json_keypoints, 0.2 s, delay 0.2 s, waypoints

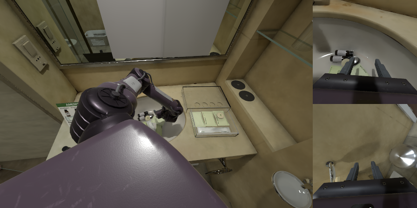R 298 -256 887, 77 -28 -58, -61 -4 -79, 36. L 395 493 745, 11 76 -64, 99 -15 -1, 60. Base. Head 57 52. Camera 94 64 1495, 33 51 -79, 84 -55 0
{"right": {"points": [205.6, -221.8, 956.2, 314.6, -254.8, 909.2, 280.7, -256.8, 865.0]}, "left": {"points": [382.8, 401.3, 821.6, 434.9, 486.9, 744.6, 355.9, 498.6, 745.5]}, "base": [0.0, 0.0, 0.000], "head": [0.993, 0.909]}

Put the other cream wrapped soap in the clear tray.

{"right": {"points": [205.1, -221.6, 956.3, 314.1, -254.6, 909.3, 280.2, -256.6, 865.1]}, "left": {"points": [353.8, 401.5, 747.7, 381.7, 503.1, 677.7, 302.5, 492.5, 676.4]}, "base": [0.1, 0.3, 0.000]}
